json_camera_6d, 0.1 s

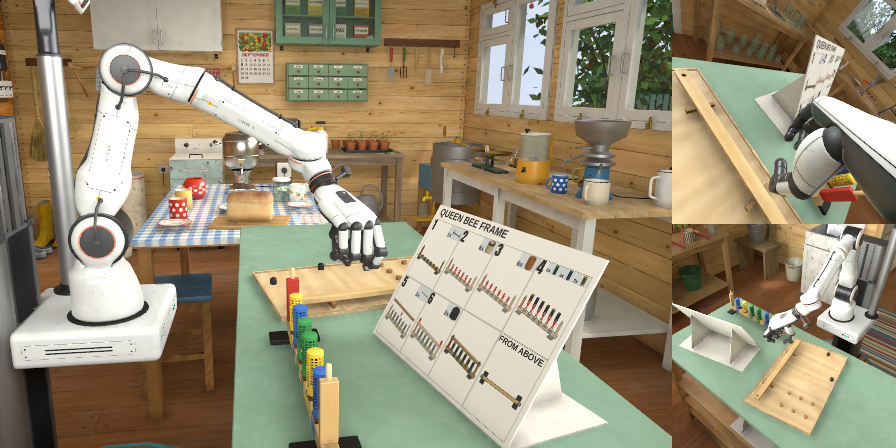R 45 102 1233, 1 98 20, 70 14 -70, 21, tips 24 36 155, 24 96 156, 9 62 105, -14 57 94, -31 56 84. Base. Camera 486, 1 -97 -23
{"arm": {"position": [0.045, 0.102, 1.233], "rotation": [0.712, -0.150, 0.686, 0.702, 0.138, -0.699], "gripper": 0.021, "thumb": [0.024, 0.036, 0.155], "index": [0.024, 0.096, 0.156], "middle": [0.009, 0.062, 0.105], "ring": [-0.014, 0.057, 0.094], "little": [-0.031, 0.056, 0.084]}, "base": [0.000, 0.000, 0.000]}

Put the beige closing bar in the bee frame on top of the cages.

{"arm": {"position": [0.058, 0.106, 1.252], "rotation": [0.776, -0.132, 0.617, 0.631, 0.153, -0.761], "gripper": 0.022, "thumb": [0.024, 0.037, 0.155], "index": [0.024, 0.096, 0.156], "middle": [0.009, 0.062, 0.106], "ring": [-0.014, 0.057, 0.094], "little": [-0.030, 0.056, 0.084]}, "base": [0.000, 0.000, 0.000]}
